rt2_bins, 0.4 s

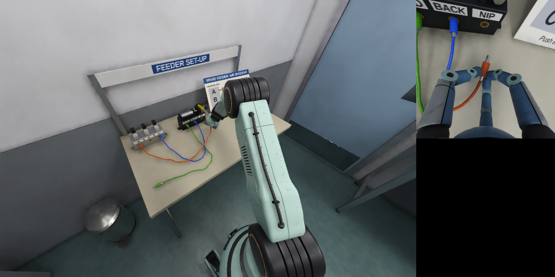R 638 -287 64, 56 -18 -81, -42 -90 -9, 6, tips 0 -16 145, 3 7 143, -7 7 143. Base. Camera 38 163 682, 57 -41 -71, -58 -81 0

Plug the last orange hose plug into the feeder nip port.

0 161 124 118 108 154 172 241 128 122 133 135 132 137 121 132 137 128 128 128
